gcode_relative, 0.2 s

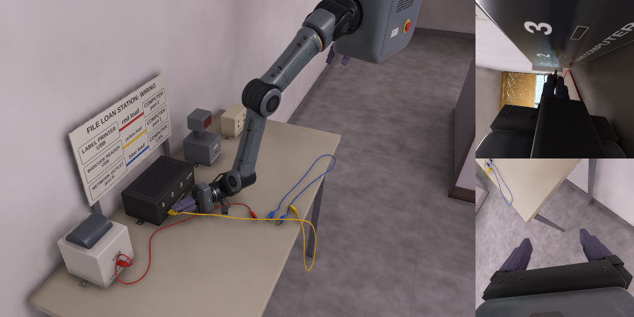R 269 -266 1007, -5 62 -79, 92 -27 -27, 94. L 198 804 829, 24 97 -6, -9 -4 -100, 8. Base. Camera -593 1371 1708, 55 -60 -58, -74 -67 0

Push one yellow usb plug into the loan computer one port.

T2 G91 G1 X4.5 Y1.4 Z-1.0 A0.0 B0.0 C0.0 S0.0
